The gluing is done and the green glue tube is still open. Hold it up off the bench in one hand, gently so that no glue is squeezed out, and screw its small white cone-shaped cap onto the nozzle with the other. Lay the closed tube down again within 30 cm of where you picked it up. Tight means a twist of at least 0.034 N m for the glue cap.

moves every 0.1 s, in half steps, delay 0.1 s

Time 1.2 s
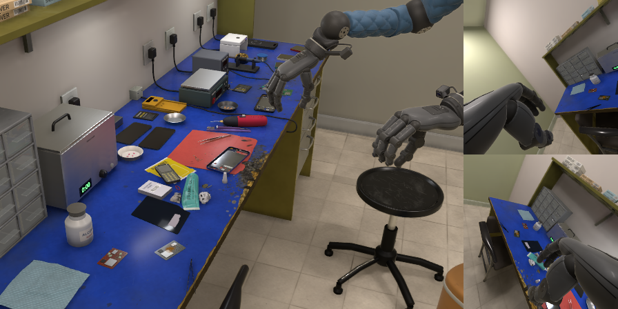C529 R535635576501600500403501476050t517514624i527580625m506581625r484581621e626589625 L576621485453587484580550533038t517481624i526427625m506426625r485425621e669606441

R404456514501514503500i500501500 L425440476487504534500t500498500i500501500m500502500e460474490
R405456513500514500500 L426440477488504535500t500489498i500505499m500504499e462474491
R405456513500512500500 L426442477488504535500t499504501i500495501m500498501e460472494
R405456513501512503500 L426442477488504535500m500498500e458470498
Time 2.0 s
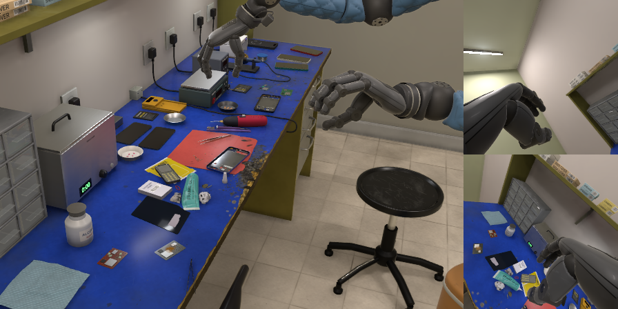C529 R491617582501600500400501496051t517513624i527581625m506581625r484581621e592579604 L539595475417549474546587515033t517478624i526428625m506428624r485427621e651593438

R443470508501504503500 L457464486493502521500e467468512
R466478504 L477476492495502513500e474474506
R486488501 L491486495498500508500e485484503
L500490496e491492504
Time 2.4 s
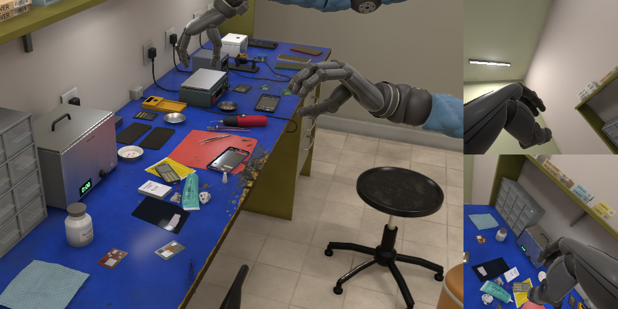C529 R479612584501600500400501499051t517513624i527581625m506581625r484581621e581569594 L530588472410535473534593510034t517478624i526428625m506428624r485427621e644587440

L504496497500500500500
hold
R504496497
hold
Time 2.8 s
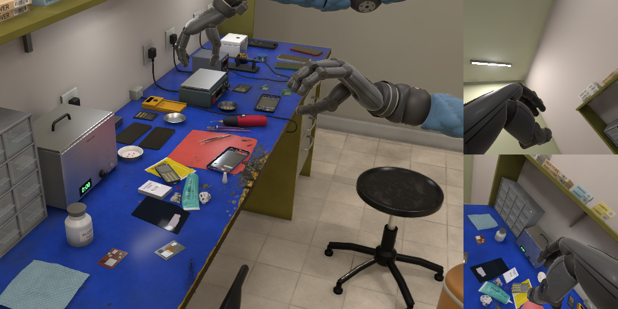C529 R479612584500600500400500499051t517513624i527581625m506581625r484581621e580568593 L529588472410535473533594510034t517478624i526428625m506428624r485427621e644586439

hold
L507496499
hold
L506496497
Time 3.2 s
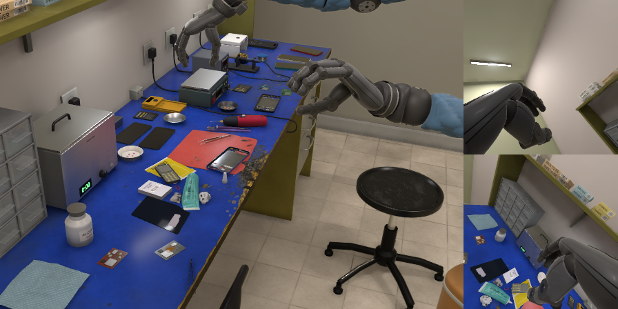C529 R479612584500600500400500499051t517513624i527581625m506581625r484581621e580568593 L530588472410535473534594510034t517478624i526428625m506428624r485427621e644586439

L504496497
hold
hold
R504500500 L504500500
R504506500e496508491 L505508498e503520511
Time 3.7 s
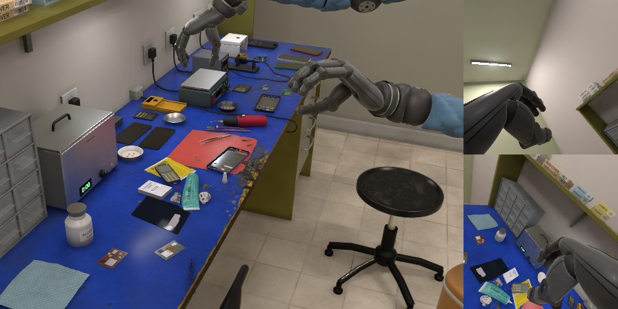C529 R479612584500600500400500499051t517513624i527581625m506581625r484581621e580568593 L530588472410535473534594510034t517478624i526428625m506428624r485427621e644586439

R505516498e496520491 L504518497e509536514
R506524497e497528494 L503524499e505540512
R504528497e497532494 L503528499e503542511
R504536500e495536493 L505538498e505548512
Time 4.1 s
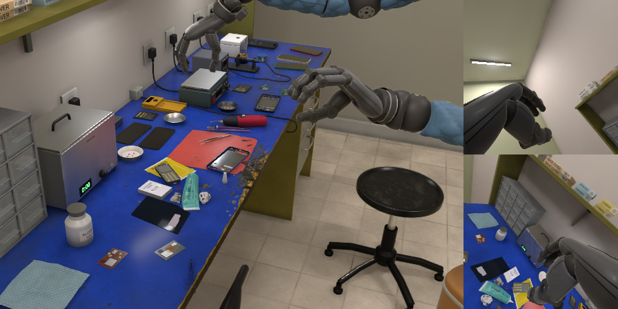C529 R479618584500600500400500499051t517513624i527581625m506581625r484581621e580575592 L530593472410535473534594510034t517478624i526428625m506428624r485427621e646595442

R504542500e497538494 L504542497e505548512
R504544500e496540491 L503546499e502548513
R505538498e495540493 L503542499e502546510
R504536497e496538495 L504538497e501544507
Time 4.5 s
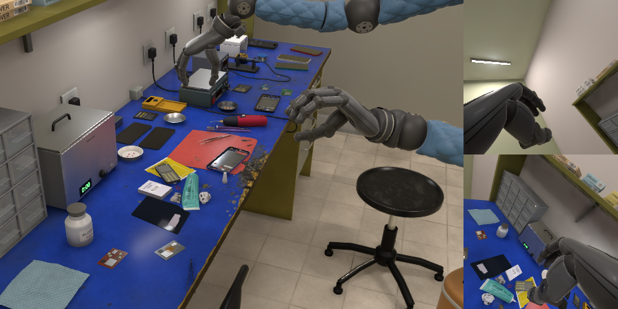C529 R479627584500600500400500499051t517513624i527581625m506581625r484581621e580582592 L530602472410535473534594510034t517478624i526428625m506428624r485427621e647604443

R504536497e496538495 L504536500e500544504
R505536498e496540495 L504536500e499544506
R504532500e496538495 L503534499e499542506
R504532500e495536497 L504532497e498542504
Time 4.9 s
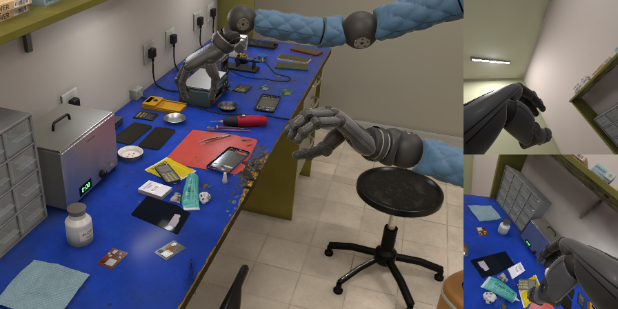C529 R479637584500600500400500499051t517513624i527581625m506581625r484581621e580594592 L530612472410535473534594510034t517478624i526428625m506428624r485427621e648616444

R505536498e496538495 L504536497e498542504
R505536498e496538495 L504538497e498542504
R504534497e495538497 L504534500e498542504
R504532500e495538497 L504534500e498544504
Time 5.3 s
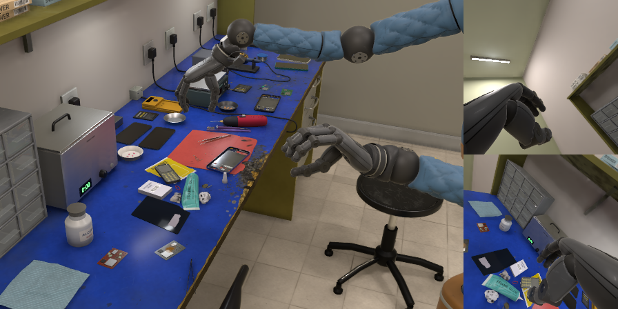C529 R479646584500600500400500499051t517513624i527581625m506581625r484581621e580604592 L530621471410535473534594510034t517478624i526428625m506428624r485427621e648626445

R504534500e495540497 L503534499e498542504
R504534500e495540497 L503534499e498542504
R503536499e495540497 L504538497e498544504
R503536499e495540497 L504538497e498544504
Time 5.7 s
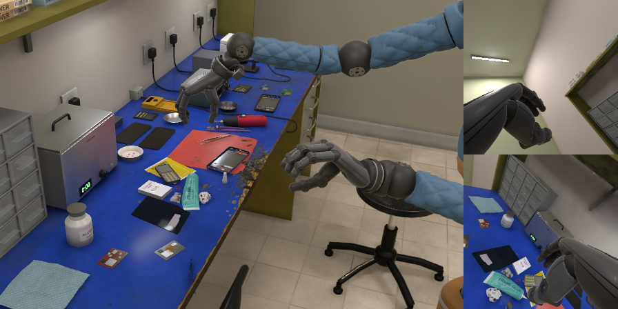C529 R479654584500600500400500499051t517513624i527581625m506581625r484581621e580613592 L530630472410535473534594510034t517478624i526428625m506428624r485427621e649636445

R505534498e495540497 L503536499e498544504
R505532498e495540497 L503534499e496542503
R504534500e495540497 L503534499e496542503
R504536500e495540497 L503536499e498544504
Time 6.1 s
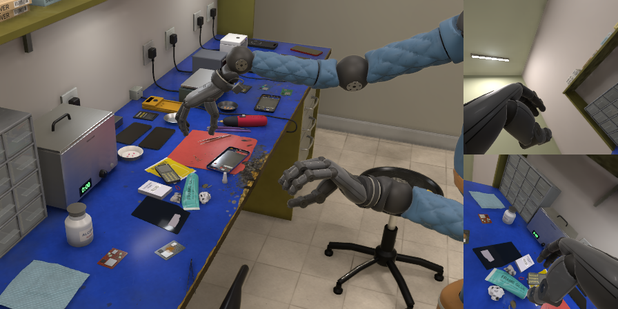C529 R479663584500600500400500499051t517513624i527581625m506581625r484581621e580623593 L530638471410535473533594510034t517478624i526428625m506428624r485427621e649646446

R503534499e494540499 L503536499e498544504
R503534499e494540499 L503534499e497544501
R504536497e495542497 L503534499e497544501
R504536497e495542497 L504536500e498544504
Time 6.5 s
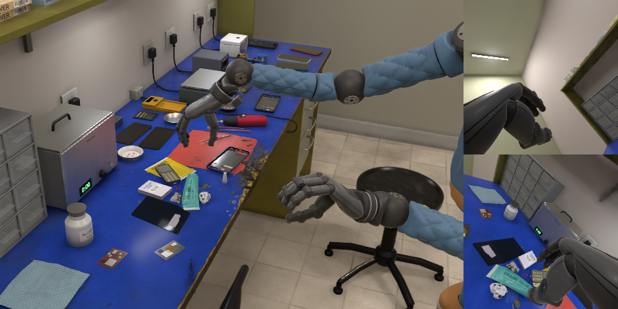C529 R479672584500600500400500499051t517513624i527581625m506581625r484581621e580634593 L530647472410535473534594510034t517478624i526428625m506428624r485427621e649657446

R504534500e494540499 L505534498e498544504
R504530500e494540499 L503532499e496544503
R504532497e494542499 L503534499e496544503
R504536497501500498500e494542499 L503536499e498546504
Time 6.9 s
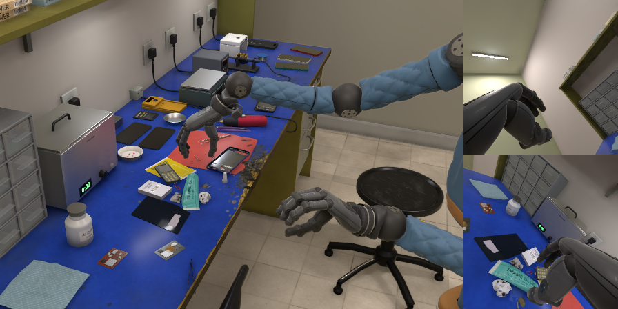C529 R479680584500600500400500499051t517513624i527581625m506581625r484581621e579643594 L530655472410535473533594510034t517478624i526428625m506428624r485427621e649667446

R504536500e494544499 L503536499e498546504
R503534499e496546500 L503534499e498546504
R503530499e495546502 L503530499e498548504
R504522500e495544502 L504524500e497550505
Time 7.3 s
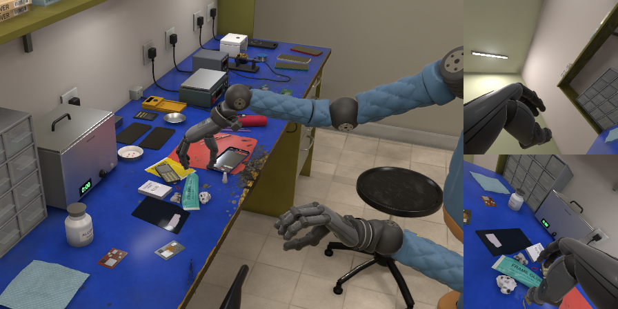C529 R479689584501600500400501499051t517513624i527581625m506581625r484581621e579654595 L530664471410535473534594510034t517478624i526428625m506428624r485427621e649678447

R503514499499500502500e496534500 L504516500e499536506
R503506499e496516498 L504508497e499518506
Le499504506
hold
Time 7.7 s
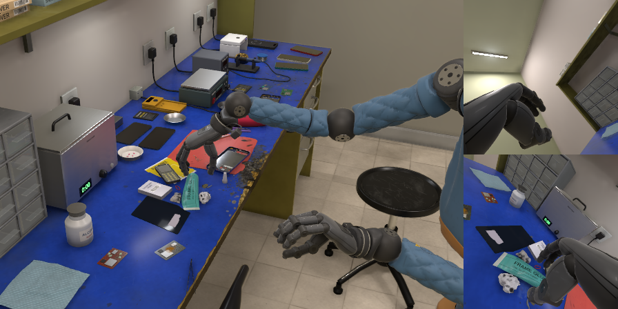C529 R479692584500600500400500499051t517513624i527581625m506581625r484581621e579659596 L530667472410535473533594510034t517478624i526428625m506428624r485427621e649683448

L503500499
hold
hold
R498504499
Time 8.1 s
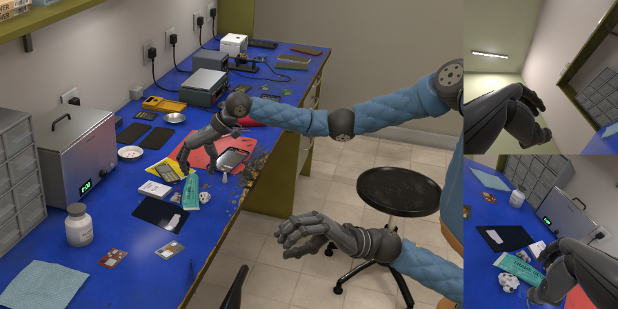C529 R479692584500600500400500499051t517513624i527581625m506581625r484581621e579659596 L530668472410535473533594510034t517478624i526428625m506428624r485427621e650684448

R493512501
R485524503 L503498499
R479532505
R485536503502502501500
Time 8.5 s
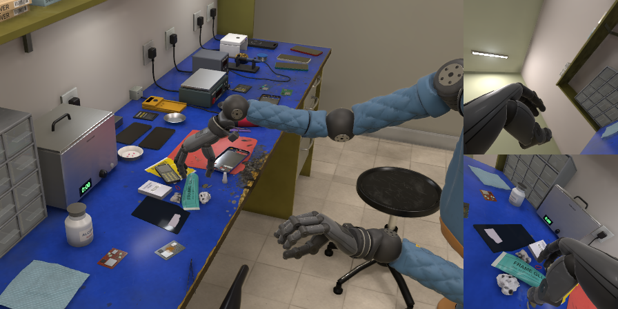C529 R476697584500600500400500499051t517513624i527581625m506581625r484581621e576657592 L530668472410535473533594510034t517478624i526428625m506428624r485427621e650684448

R493536501
R500528500
R503520499
R504516500
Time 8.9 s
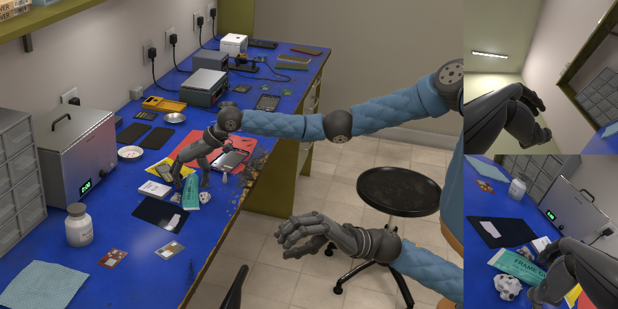C529 R474704585500600500400500499051t517513624i527581625m506581625r484581621e575658590 L530668472410535473533594510034t517478624i526428625m506428624r485427621e650684448

R504512500
R504504497
R504498497
hold
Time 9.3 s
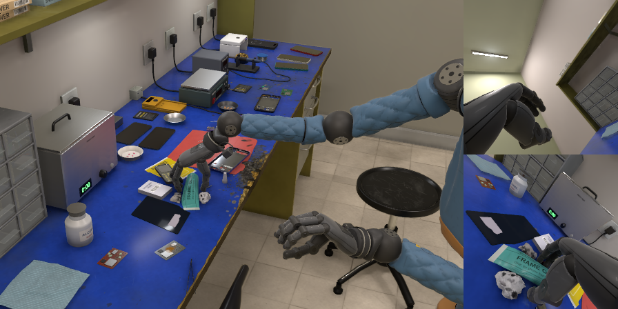C529 R474707585500600501400500499051t517513624i527581625m506581625r484581621e576658590 L530668472410535473533594510034t517478624i526428625m506428624r485427621e650684448

hold
Rt500505500i500495500m500495500r500495500
hold
Ri500495500m500495500r500495500
Rt500505500i500495500m500495500r500495500
Ri500495500m500495500r500495500
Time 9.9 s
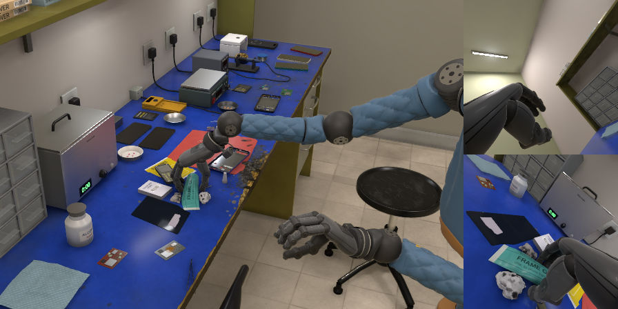C529 R474707585500600501400500499044t517516624i526576625m506577625r485576621e576658590 L530668472410535473533594510034t517478624i526428625m506428624r485427621e650684448

Rt500504500i500495500m500495500r500495500
Rt500500499i500499500m500495500r500495500
Rm500495500r500495500
Ri500501500m500495500r500495500
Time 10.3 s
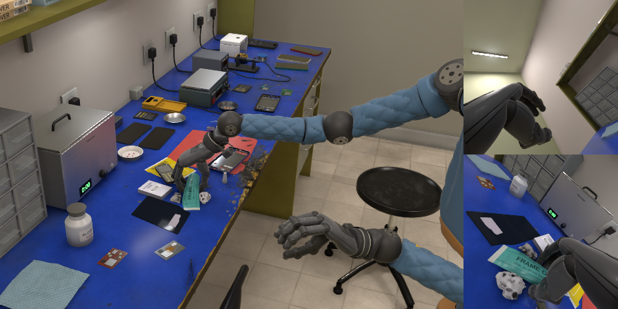C529 R474707585500600501400500499038t517517624i526573625m506571625r485569621e576658590 L530668472410535473533594510034t517478624i526428625m506428624r485427621e650684448

Rt500501500m500494500r500494500
Rt500501501m500494500r500499500
Rt500504500i500497499m500499499r500498499
Rt500509499i500494499m500498498r500498499
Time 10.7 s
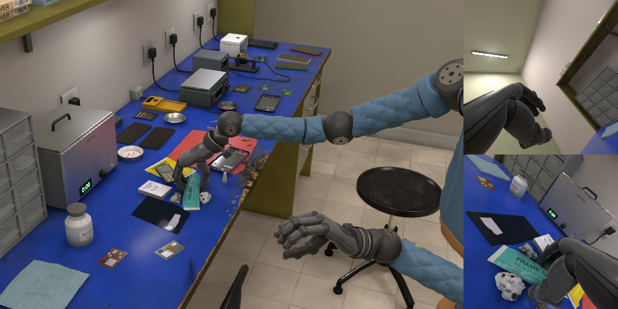C529 R474707585500600501400500499039t517515624i526574625m506568625r486565622e576658590 L530668472410535473533594510034t517478624i526428625m506428624r485427621e650684448

Rm500498499r500498499
Rr500499500
hold
hold
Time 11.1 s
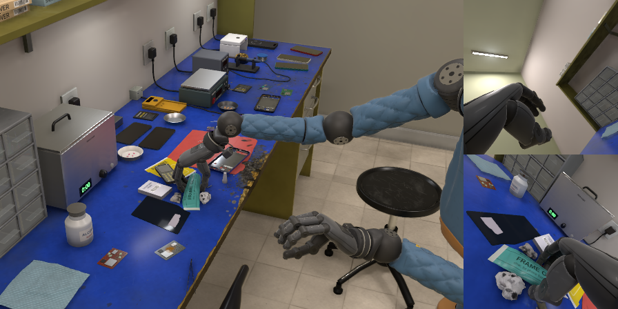C529 R474707585500600501400500499036t517517624i526571624m506568625r486566621e576658590 L530668472410535473533594510034t517478624i526428625m506428624r485427621e650684448

hold
R504488500
R504476500
R503456499
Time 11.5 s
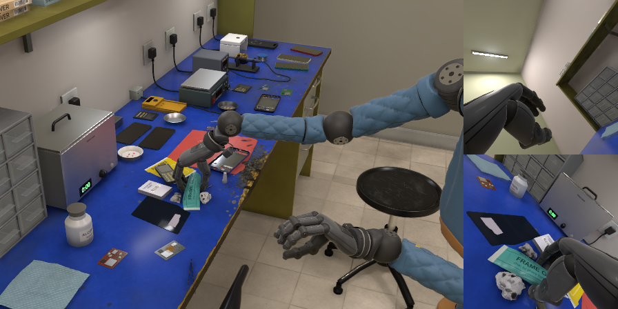C529 R474705585500600501400500499036t517517623i526571625m506568625r486566621e576658590 L530668472410535473533594510034t517478624i526428625m506428624r485427621e650684448

R505440496
R509426482
R515420463
R524438438500496496500
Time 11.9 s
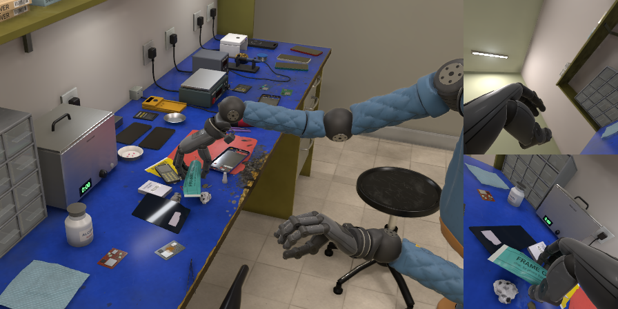C529 R475691581500600501400500499036t517517623i526571625m506568625r486566621e576657592 L530668472410535473533594510034t517478624i526428625m506428624r485427621e650684448

R530462418500494491500
R533476409500492491500
R536480408500492491500
R536482406501492489500
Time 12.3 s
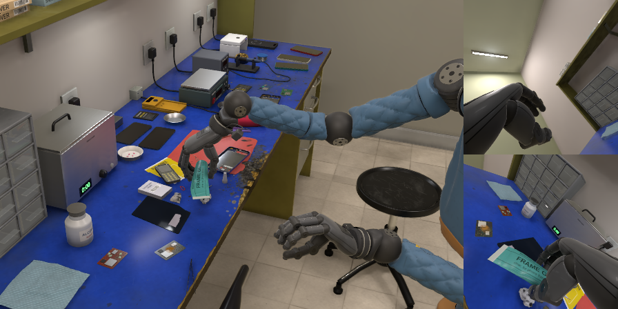C529 R482685562506600501400506494036t517517623i526571625m506568625r486566621e574658586 L530668471410535473533594510034t517478624i526428625m506428624r485427621e650684448

R536482406501492489500
R536482408502494492500
R536484408502494492500
R534482407500492491500
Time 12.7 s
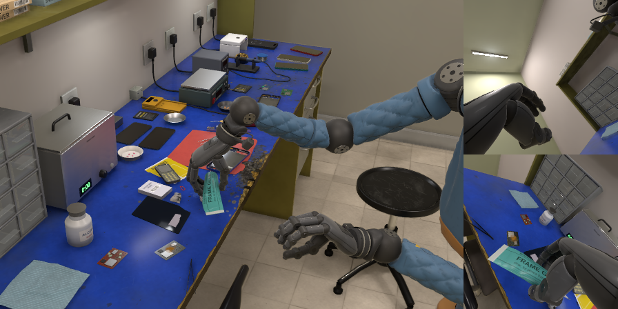C529 R489682544512599503401512490036t517517623i526571625m506568625r486566621e573659579 L530668472410535473533594510034t517478624i526428625m506428624r485427621e650684448

R536482408501492489500
R536482408501492489500
R536484408500492491500
R534484407500494491500
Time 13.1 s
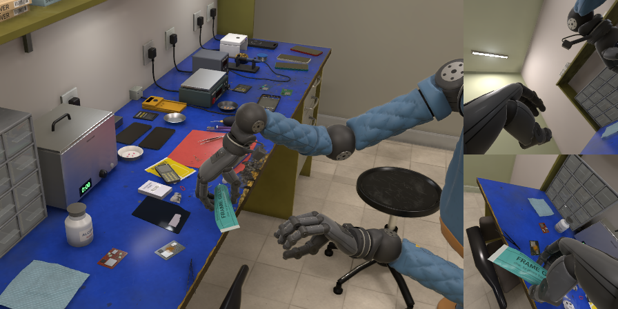C529 R498679521520598505404521483036t517517623i526571625m506568625r486566621e571657563 L530668472410535473533594510034t517478624i526428625m506428624r485427621e650684448

R534482407502494492500
R536482408502492492500
R536482408500492491500
R536482408500492491500e492460448
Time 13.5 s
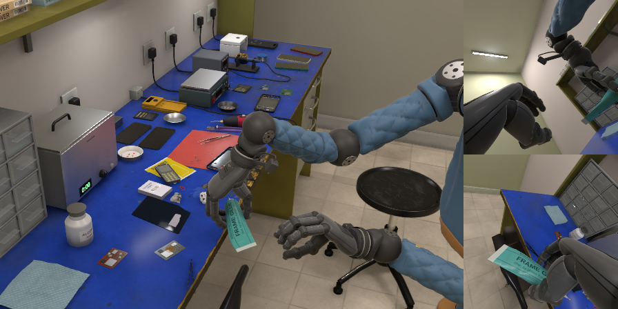C529 R504676503526596507406527479036t517517623i526571625m506568625r486566621e570654553 L530668472410535473533594510034t517478624i526428625m506428624r485427621e650684448

R536484408500492491500e485448460
R532486419501494494500e488448462
R527486433501496494500e498456458
R520488454
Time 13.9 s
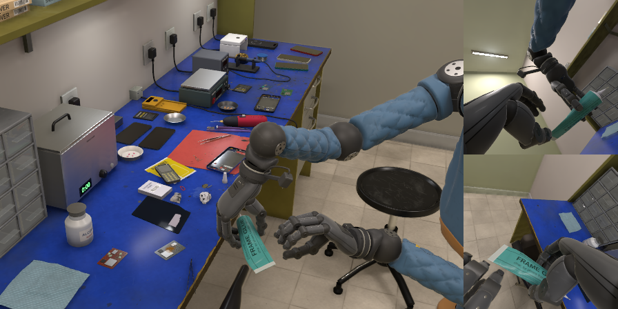C529 R511673484531594510409533474036t517517623i526571625m506568625r486566621e568644543 L530668471410535473533594510034t517478624i526428625m506428624r485427621e650684448

R512492473499498497500
R506494489
hold
R504498502
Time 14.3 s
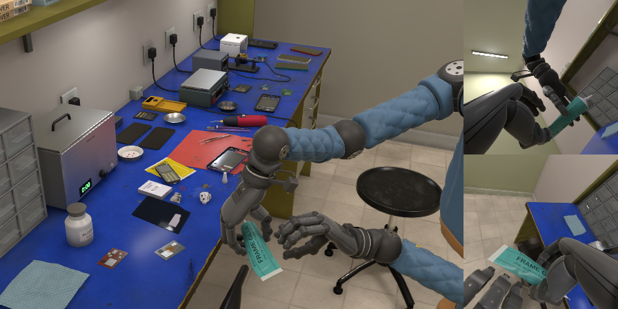C529 R513672478533594510410535473036t517517623i526571625m506568625r486566621e568640537 L530668471410535473533594510034t517478624i526428625m506428624r485427621e650684448

hold
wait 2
R504496500
R506494501
hold
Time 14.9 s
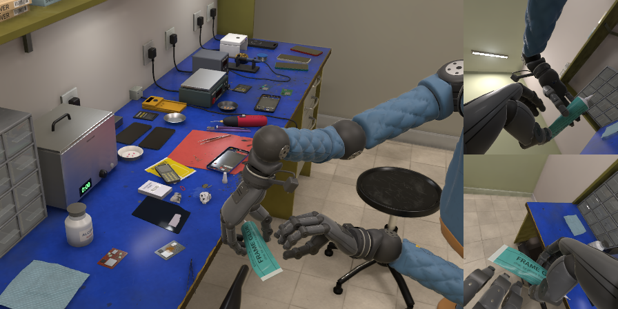C529 R513672478533594510410535473036t517517623i526571625m506568625r486566621e568641537 L530668471410535473533594510034t517478624i526428625m506428624r485427621e650684448

hold
hold
L496504500504498502500
L485510499508496502500e477484501
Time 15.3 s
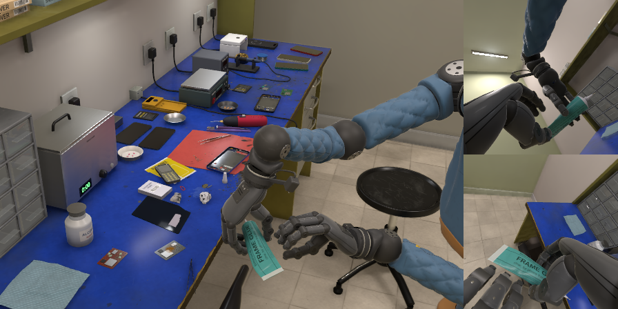C529 R514672478533594510410535473036t517517623i526571625m506568625r486566621e568641538 L529669471410535473533594511034t517478624i526428625m506428624r485427621e649683449

L471516498513494505500e461472502
L463520494515494506500e452464506
R502496501 L468516492510496503500e459468505
L477506492e470474502
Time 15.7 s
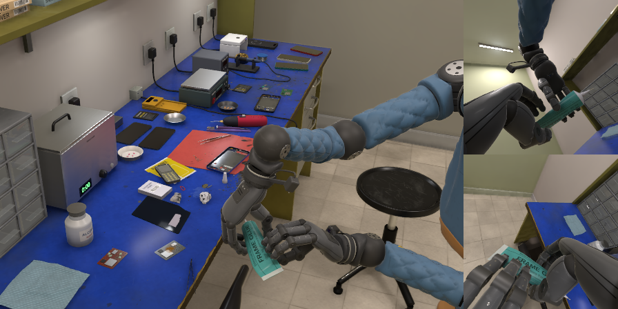C529 R513672478533594510410535473036t517517623i526571625m506568625r486566621e568641538 L523672470410534472529593520034t517478624i526428625m506428624r485427621e643679449

L483504493e476478498
L486504492e479480498
L493500496500500500500e487488500
Le493496501
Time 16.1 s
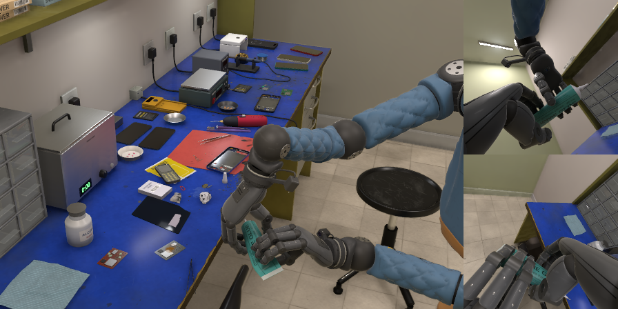C529 R513672478533594510410535473036t517517623i526571625m506568625r486566621e568640538 L518674469410534472529593521034t517478624i526428625m506428624r485427621e637674449

hold
hold
Lt500497500i500504500m500502500r500503500
Lt500494500i499506500m500504500r500505500
Rt500507500 Lm500504500r500505500
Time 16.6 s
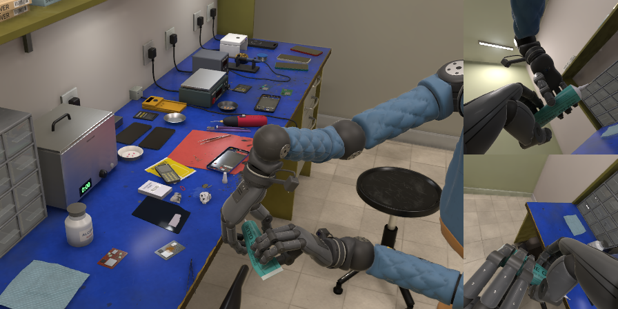C529 R513672479533594510410535473036t517517623i526571625m506568625r486566621e568641538 L518674469410535472529593521031t517477624i526430625m506429624r485429621e637674449

Rt500506500i500497500 Lt500495500i499506500m500504500r500505500
Lt500496500i499506500m500504500r500505500
Lt500496500i499506500m500504500r500505500
Lt500496500i499506499m500504500r500505500
